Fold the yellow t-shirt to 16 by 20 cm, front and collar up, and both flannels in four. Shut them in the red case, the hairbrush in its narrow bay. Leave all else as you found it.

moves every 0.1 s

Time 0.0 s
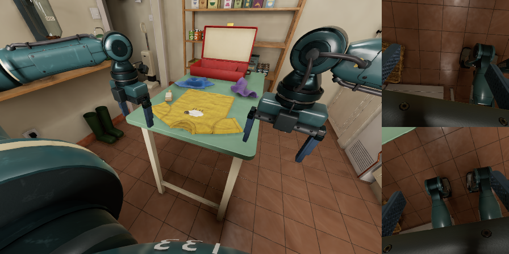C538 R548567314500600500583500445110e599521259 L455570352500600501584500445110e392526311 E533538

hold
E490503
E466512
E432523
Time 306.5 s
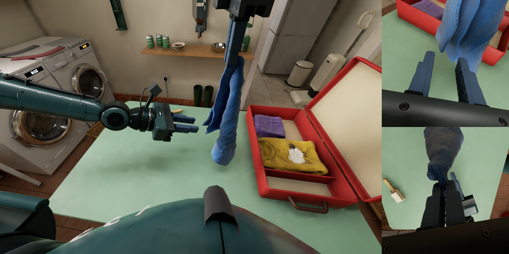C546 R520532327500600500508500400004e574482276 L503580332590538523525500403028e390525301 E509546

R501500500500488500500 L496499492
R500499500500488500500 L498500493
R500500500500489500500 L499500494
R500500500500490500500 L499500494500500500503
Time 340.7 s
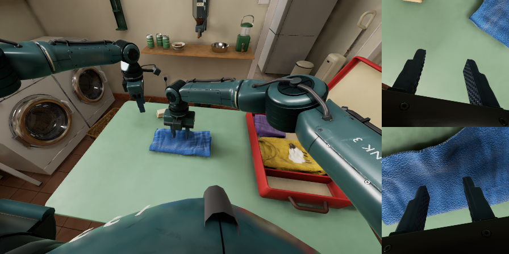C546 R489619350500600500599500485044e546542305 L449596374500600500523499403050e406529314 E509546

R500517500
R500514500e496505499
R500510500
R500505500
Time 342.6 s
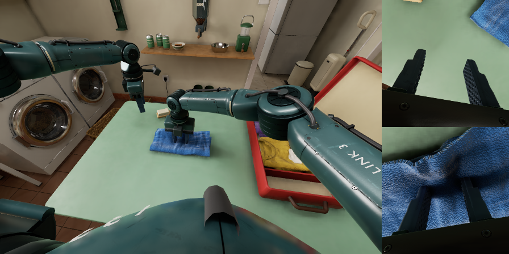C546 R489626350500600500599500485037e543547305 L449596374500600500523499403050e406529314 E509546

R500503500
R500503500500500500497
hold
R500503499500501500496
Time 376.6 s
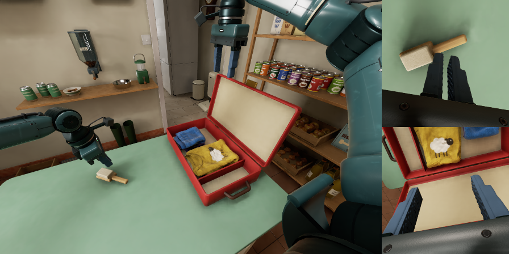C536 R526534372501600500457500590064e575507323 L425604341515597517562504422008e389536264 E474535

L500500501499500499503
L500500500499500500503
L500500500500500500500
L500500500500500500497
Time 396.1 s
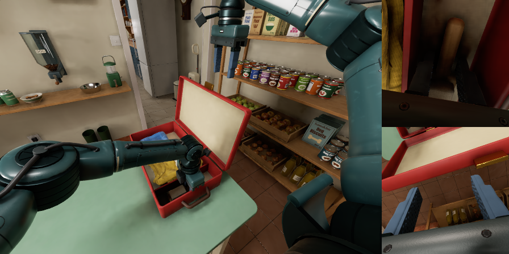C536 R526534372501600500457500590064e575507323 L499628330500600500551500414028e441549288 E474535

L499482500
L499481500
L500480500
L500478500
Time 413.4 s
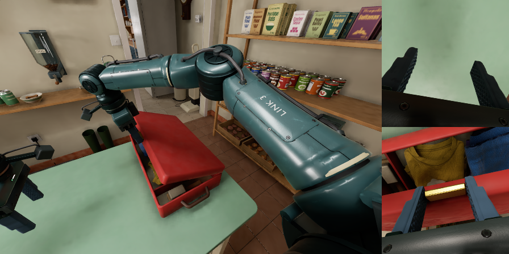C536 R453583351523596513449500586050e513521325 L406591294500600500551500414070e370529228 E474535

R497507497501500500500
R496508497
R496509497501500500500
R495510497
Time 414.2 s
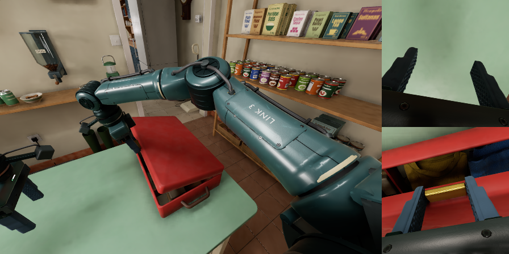C536 R450593348525596515449500586050e509526324 L406592294500600500551500414070e370529228 E474535

R496514497e493505497
R496514497
R497512497501500500500
R497512498
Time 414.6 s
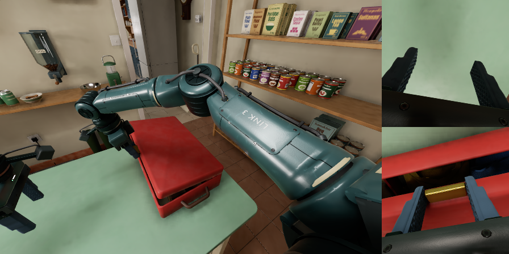C536 R448598348527595516449500586050e506529323 L406592294500600500551500414070e370529228 E474535

R498511498501500500500
R498510498501500500500
R498508498
R499507499501500500500
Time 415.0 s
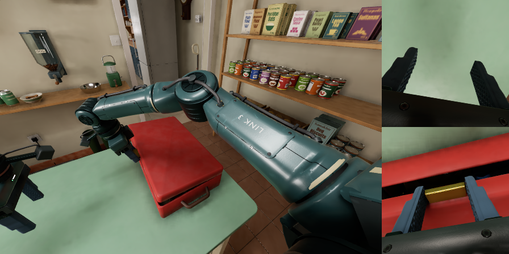C536 R448602347527595516449500586050e504532322 L406592294500600500551500414070e370529228 E474535

R499506499
R499505499
hold
hold
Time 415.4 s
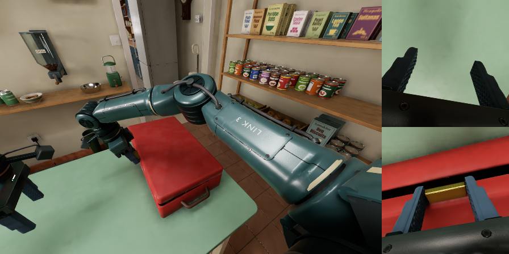C536 R447604347528595517449500586050e503533322 L406592294500600500551500414070e370529228 E474535

hold
R500500499
hold
R500501499501500500500
R500502499
hold
R500501499
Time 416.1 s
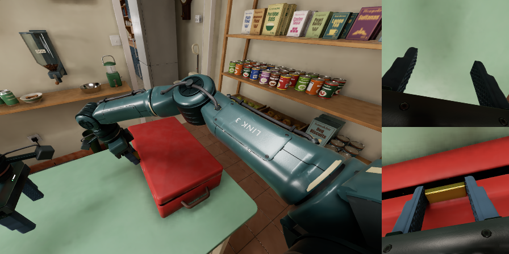C536 R447605347528594517449500586050e503534322 L406592294500600500551500414070e370529228 E474535

R500502499
R500503499
R500503499
R500502499
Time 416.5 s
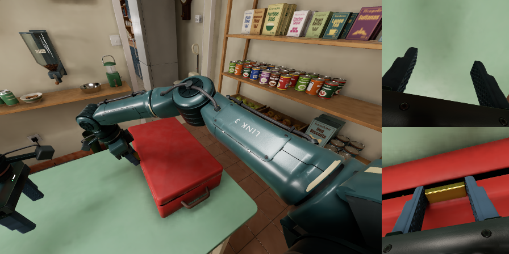C536 R447606347528594517449499586050e503535322 L406592294500600500551500414070e370529228 E474535

R500502498500501500500
R500503498
R500504498
R500503499
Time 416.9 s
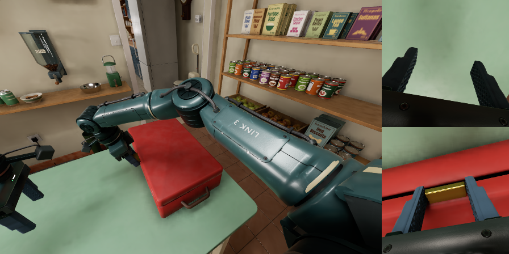C536 R447607347528594517449499586050e502535322 L406592294500600500551500414070e370529228 E474535

R500503499500500499500
R500504499
R500504499
R500504498500501500500
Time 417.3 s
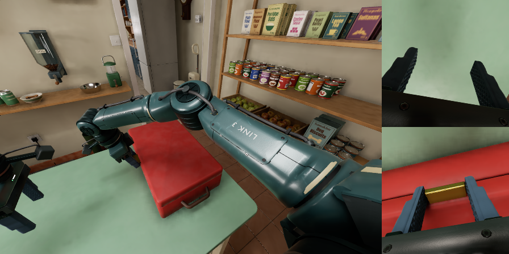C536 R447609347529594518449499586050e501537321 L406592294500600500551500414070e370529228 E474535

R500504498
R500504499
R500500500500500500500
R500500499
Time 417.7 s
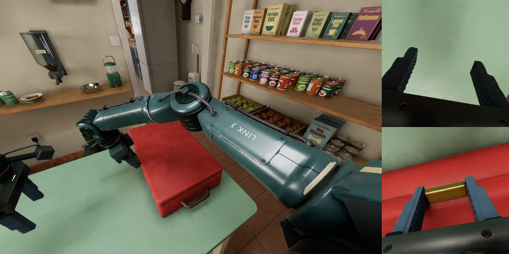C536 R447609347529594518449499586050e501537321 L406592294500600500551500414070e370529228 E474535

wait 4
R500500499500500500490
hold
hold
hold
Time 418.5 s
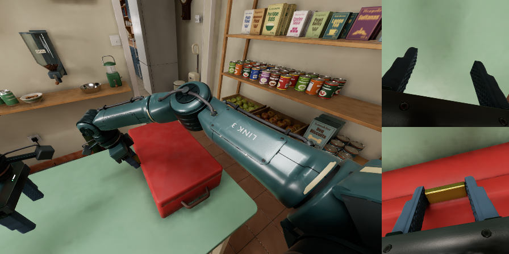C536 R447609347529594518449499586050e501537321 L406592294500600500551500414070e370529228 E474535

hold
hold
R500500499500500500510
R500500499500500500508
hold
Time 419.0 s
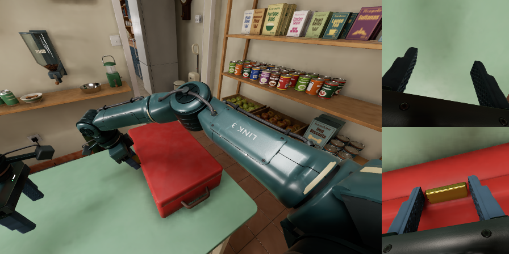C536 R447609346529594518449499586058e501537321 L406592294500600500551500414070e370529228 E474535

hold
R501500500500500500514
hold
hold
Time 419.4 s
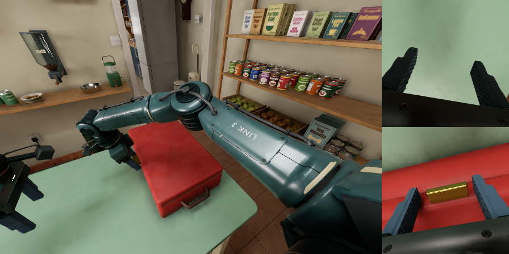C536 R447609346529594518449499586067e501537321 L406592294500600500551500414070e370529228 E474535

hold
hold
hold
R497494499
R494488498500501500503
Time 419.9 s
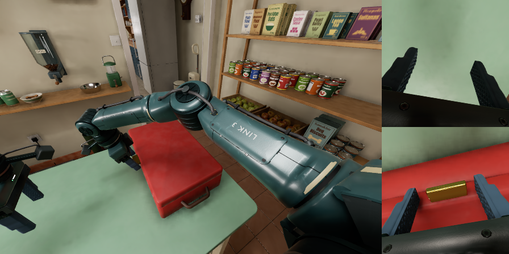C536 R447609346529594518449499586071e501537321 L406592294500600500551500414070e370529228 E474535

R493484497
R494484497500500500503
R497482498499500501500
R499479498498500502503
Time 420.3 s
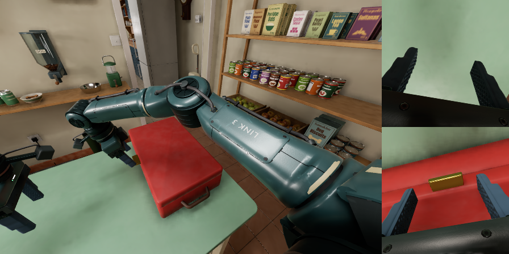C536 R444600345529594517450500587080e500534320 L406592294500600500551500414070e370529228 E474535

R504476495498500504500
R508474490497500505504e521476510
R513472486496500506500
R517472484495500506504
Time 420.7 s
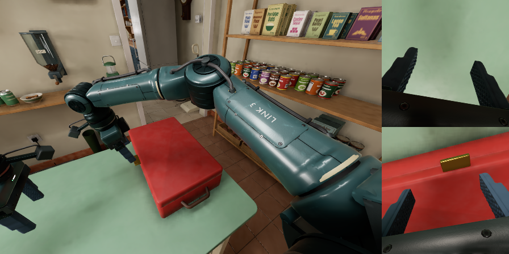C536 R448589340521597513450500586088e508525324 L406592294500600500551500414070e370529228 E474535

R520474483496500506500
R523476484496500506505
R529478486496500505500
R534480487496500505505e545484509
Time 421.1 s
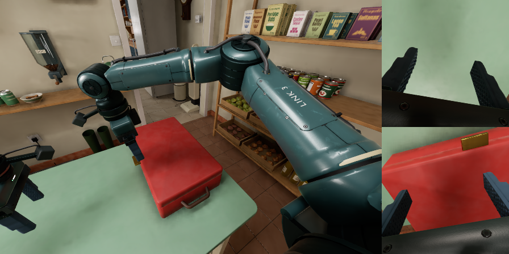C536 R459579334513599508449500586098e524517329 L406592294500600500551500414070e370529228 E474535

R537484488496500505500e547487507
R538486489497500505504e547491505
R536490490497500504500e544495503
R533492490497500503500
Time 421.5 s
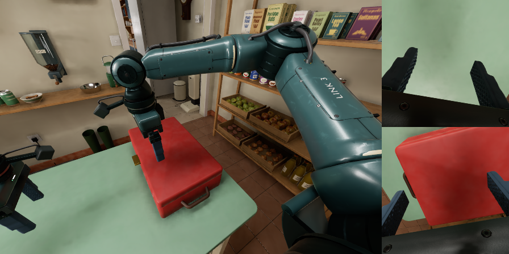C536 R475574329505600504449499586102e544513331 L406592294500600500551500414070e370529228 E474535

R531495491498500502500
R529496493498500502504
R526497494
R523497495498500501500
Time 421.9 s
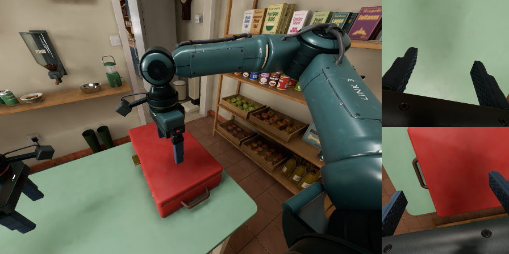C536 R486572326503600502449500586106e558513331 L406592294500600500551500414070e370529228 E474535

R520498495499500501500
R518499496499500501503
R517499497499500501500
R514500497
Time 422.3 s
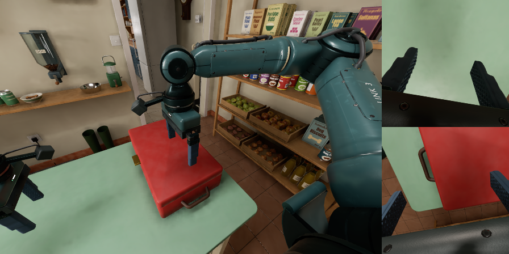C536 R493572324501600500449500586109e568515329 L406592294500600500551500414070e370529228 E474535

R509500498
hold
R500500500500500500500
hold
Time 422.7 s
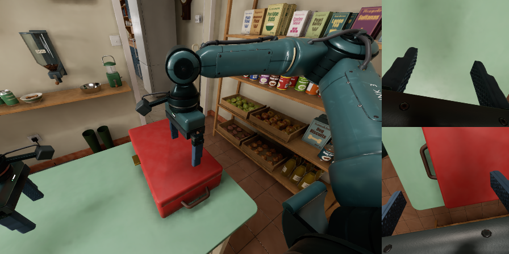C536 R496572323500600500449500586109e570515329 L406592294500600500551500414070e370529228 E474535

hold
hold
hold
hold
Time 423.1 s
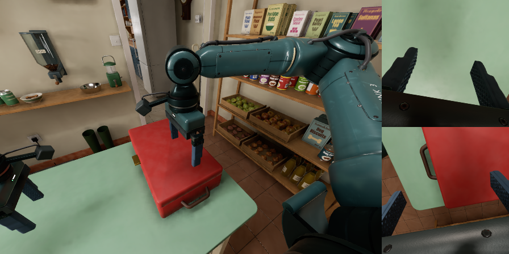C536 R496572323500600500449500586109e570515329 L406592294500600500551500414070e370529228 E474535

hold
hold
hold
hold
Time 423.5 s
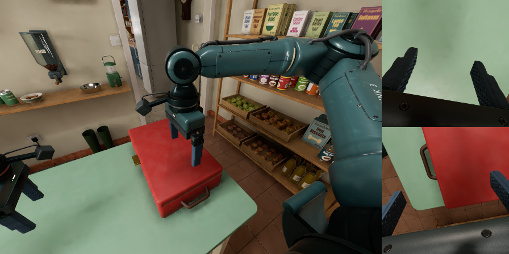C536 R496572323500600500449500586109e570516329 L406592294500600500551500414070e370529228 E474535

done
